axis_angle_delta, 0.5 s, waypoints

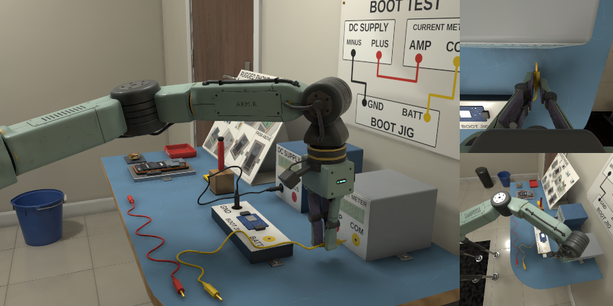R 832 -142 48, 6 0 -100, 0 -100 0, 11. Base. Camera 416 -742 408, 35 90 -27, 93 -37 -1

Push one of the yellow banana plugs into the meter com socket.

position: 0.4 0.1 -0.4; rotation: -0.08 -0.99 -0.12 0.3; gripper: 0.0
base: 0.0 0.0 0.0
